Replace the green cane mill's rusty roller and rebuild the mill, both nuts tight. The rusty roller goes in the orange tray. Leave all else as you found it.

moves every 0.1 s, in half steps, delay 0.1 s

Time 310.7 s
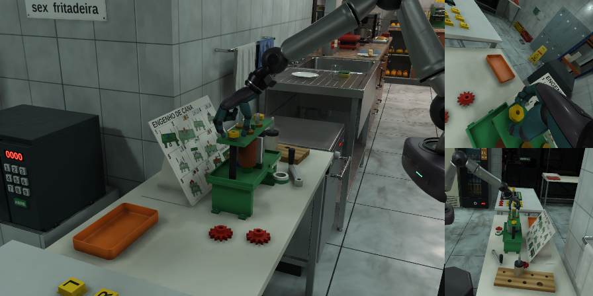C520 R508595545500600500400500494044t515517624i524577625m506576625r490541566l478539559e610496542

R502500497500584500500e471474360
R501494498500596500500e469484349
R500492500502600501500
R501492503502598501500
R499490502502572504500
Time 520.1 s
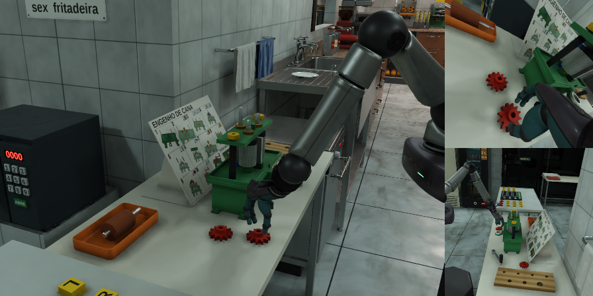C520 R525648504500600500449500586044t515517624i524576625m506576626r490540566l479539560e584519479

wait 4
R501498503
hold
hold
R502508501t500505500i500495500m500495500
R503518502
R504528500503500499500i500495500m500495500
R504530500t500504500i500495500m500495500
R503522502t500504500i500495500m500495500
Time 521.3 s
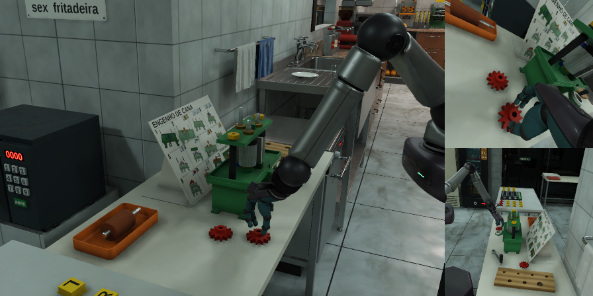C520 R526650504500600500449500586034t515522624i524571625m506571626r490540566l479539560e583520478

R503512502500502500500t500504500i500495500m500495500
Rt500504500i500495500m500495500
R502502501t500504500i500495500m500495500
Rt500505500i500494500m500495500
Rt500500499i500494500m500494500
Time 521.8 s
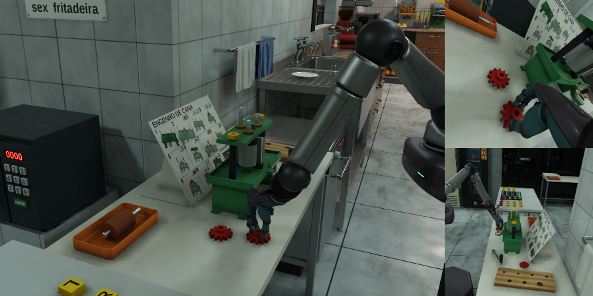C520 R526653505500600501450499586022t515526625i524564626m506563626r490540566l479539560e582523477

Rm500500499
Rt501509498i499496498m500497498r500500499l500500499
R503500499t501518496i499495498m500495497r500500497l500500497
R503496499t502523494i498492497m500491497l501500497
R503478502t502520494r500500497
R503456502t501516496i499493498m500492497r500500497l501501498
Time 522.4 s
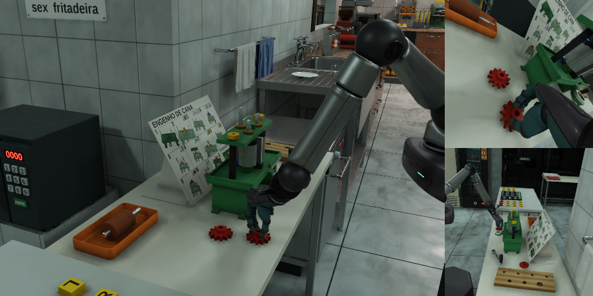C520 R526653504500600500450500586018t515528624i524561625m506562625r490540563l479539557e582522477

R505426508500498500500t501514497l501500498
R507404514500494500500t501516496i499492497m499491496r500500497l500500498
R511382531500492500500t501518495m499490496r500500497l500500498e554410556
R516370546500490500500t502519494i498492497l500500498e565402568
R519366562500488500500r500501498l500501498e575400579
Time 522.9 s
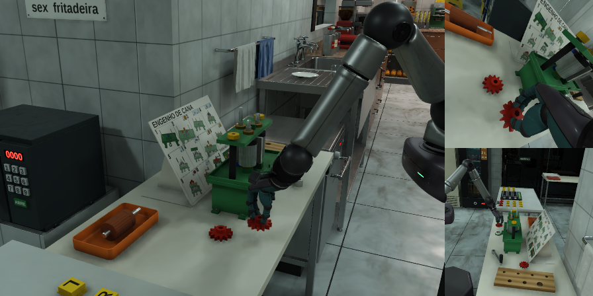C520 R527638507500600501448500585018t515528624i524561625m506562626r490540559l479540554e591508485

R522366573500486500500r500501498l500501498
R521368578500486500500
R519368581500486500500
R516370582500486500500t501518494m500490495r500501499l500501499
R510370585500486500500
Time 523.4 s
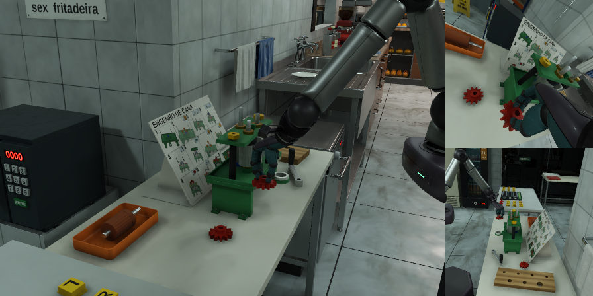C520 R530613520500600500440500580018t515529624i524561625m506562626r490541557l478541552e607492500

R504370586500484500500
R496372590500484500500r499502499
R487376594500484500500
R480384601500484500500
R470394606500484500500
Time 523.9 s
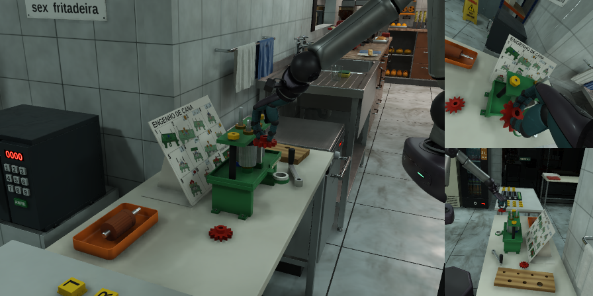C520 R530589537500600500433500574018t515529624i524561625m506562625r490543556l478542551e622484511

R462406614500484500500
R454422623500486500500
R449440627500486500500
R450466622499488502500
R455490611501488503500t500518495m500490496
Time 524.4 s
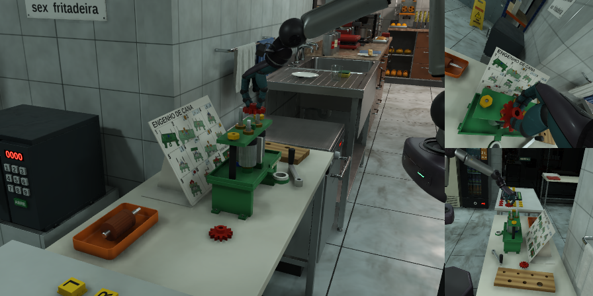C520 R521573559501600500426501567018t515529624i524561625m506562625r490543556l478542551e620486520

R465506584
R477514559
R488510530
hold
hold
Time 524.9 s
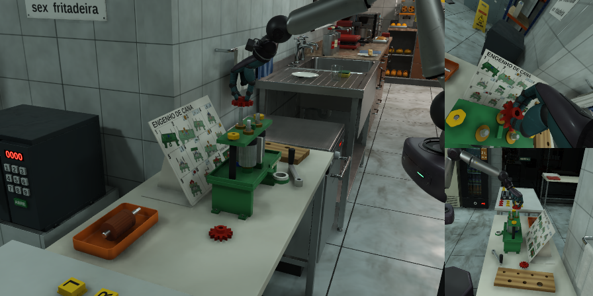C520 R515574573500600500423500564018t515529624i524561625m506562625r490543556l478542551e615489527

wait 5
R503498499
R504498498
hold
hold
hold
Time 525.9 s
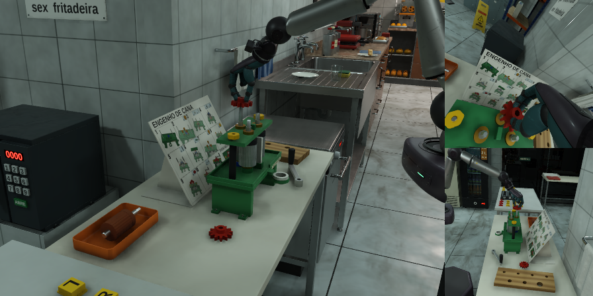C520 R515575573500600500423500564018t515529624i524561625m506562625r490543556l478542551e615489527

hold
R500498500501498498500
R497502501501496498500
R496508500
R498518499
R501524498
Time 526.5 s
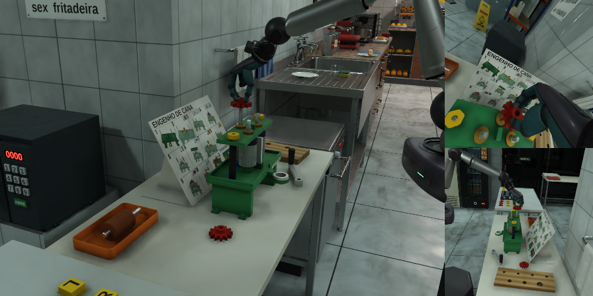C520 R515576573500600501422500563018t515529624i524561625m506562625r490543556l478542551e614489527

R503530499
R503532499e489508510
R502534501
R503536499
R503536499
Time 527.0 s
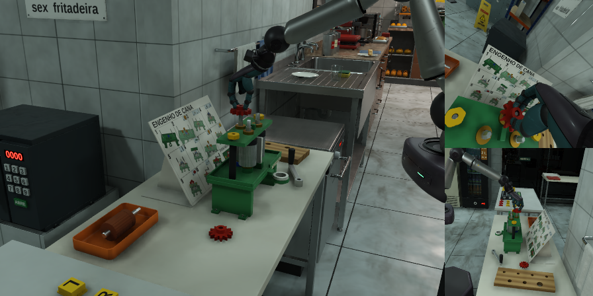C520 R515582573501600501422500562018t515529624i524561625m506562625r490543556l478542551e612490528

R503532499
R502526501
R502518501
hold
hold
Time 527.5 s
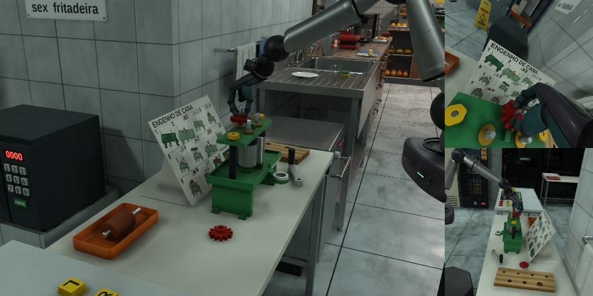C520 R515588573501600501422500562018t515529624i524561625m506562625r490543556l478542551e609492529

hold
Rt500514496i499495499m500492497
R503496499t500505499i500498500m500497499
R503488499t500499500i500501500m500501500
R503476499t500497500i500503500m500503500
R503456499t500495500i500505500m500505500
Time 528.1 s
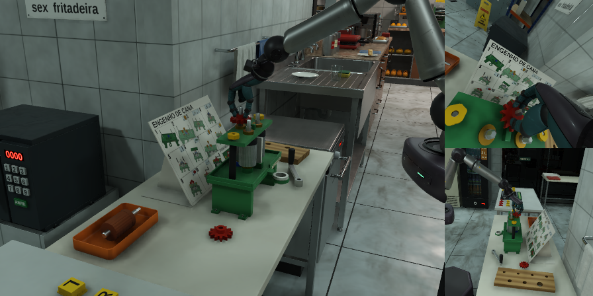C520 R515587573500600501422500562022t515526625i524563625m506564626r490543556l478542551e610492528

R503438499t500488500i500513500m500513500r500498504l500498504
R503428499t500492500m500511500r500499504l500499503
R501428503r500498507l501498506
R500446512l501500503
R498464529500502500500r500500504l500500503
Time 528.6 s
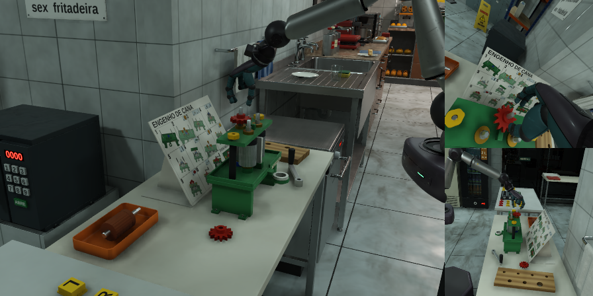C520 R515575573500600501422500562044t515517625i524576625m506576626r490540562l478540557e614489528

R495492556r500500502l500500502
R492514583500504500500m500499500r500500502
R489536605500506500500t500501500
R490552622500506500500r500500502l501500501
R492564628500506500500
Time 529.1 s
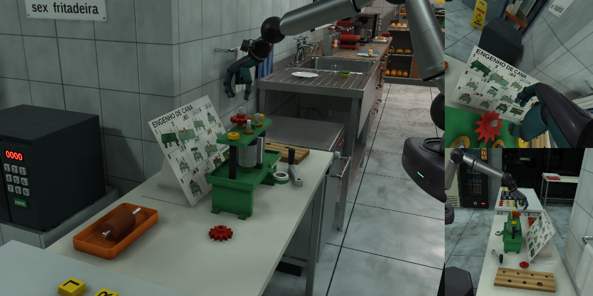C520 R513576586501600501423500564043t515517625i524576625m506576626r490541565l478539558e611492533

R496570628500506500500
R503578625501508503500
R509582622501508503500
R517590618501508503500
R523594612502508501500
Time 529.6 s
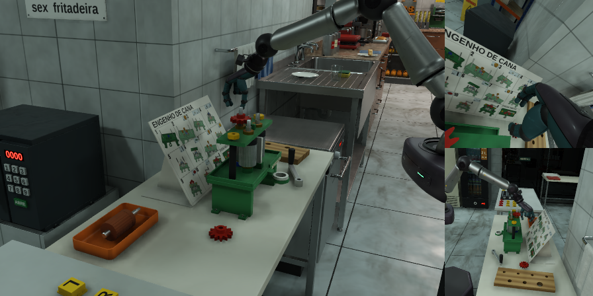C520 R512591610501600500426500568043t515518625i524576625m506575626r490541566l479540559e603503547

R533600604500508500500
R540604597500508500500
R546608591500508500500
R549610586501508503500
R551614580501508503500
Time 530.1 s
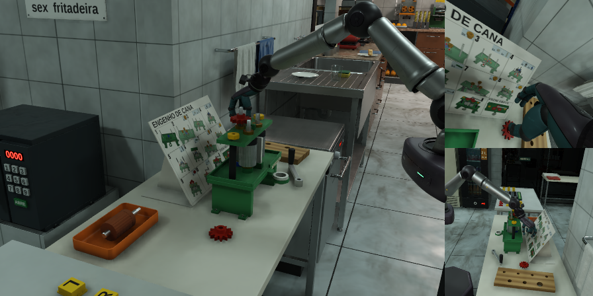C520 R519611630501600500430501571043t515518625i524576625m506575626r490541566l479540559e600515561

R549616575502508501500
R550622566
R547624556500506500500
R541618540
R533606526502506501500
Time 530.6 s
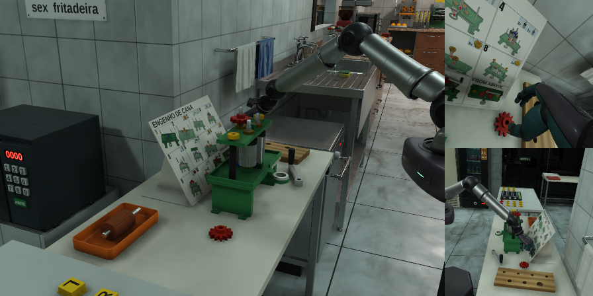C520 R528634644500600500433501574043t515518625i524576625m506575626r490541566l479540559e600530573

R523584512502504501500
R514560504
R507534500
hold
hold
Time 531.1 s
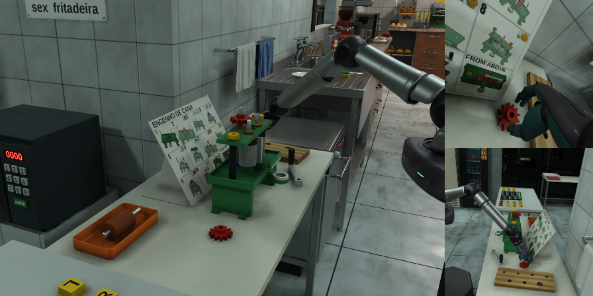C520 R531648646500600500435500576043t515518625i524576625m506575626r490541566l479540559e599540577

hold
hold
hold
hold
R500496496
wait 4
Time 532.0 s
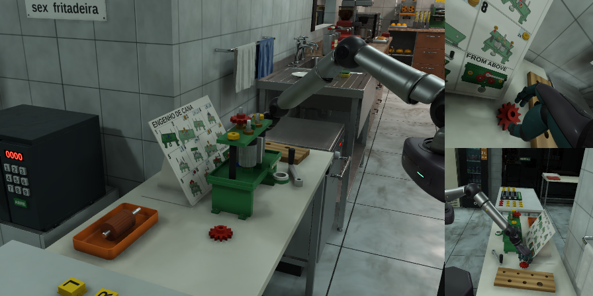C520 R531648646500600500435500576043t515518625i524576625m506575626r490541566l479540559e599540577

R501508498t500505500i500495500m500494500
R501518498
R501528498t500505500i500495500m500494500
R501528498t500505500i500495500m500494500
R502522497t500505500i500495500m500494500
Rt500505500i500495500m500494500
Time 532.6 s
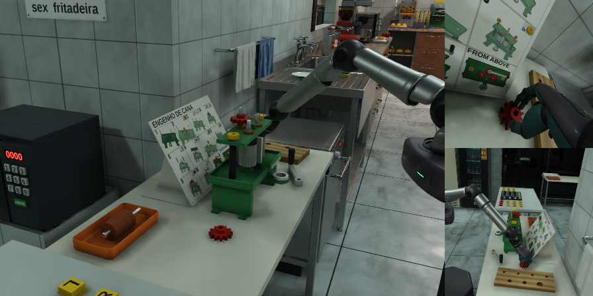C520 R531652646500600500435500576028t515524625i524569626m506567626r490541566l479540559e598543578

Rt500505500i500494500
Rt500505500i500494500m500500499
Rt500501500i500499500m500498499
Rt501508498i499497499m500494498r500500499
R502500497t502515495i499493497m500491497r500500497l500500497
R502494497t502520494i498490497m500489496
R502478497r500500497
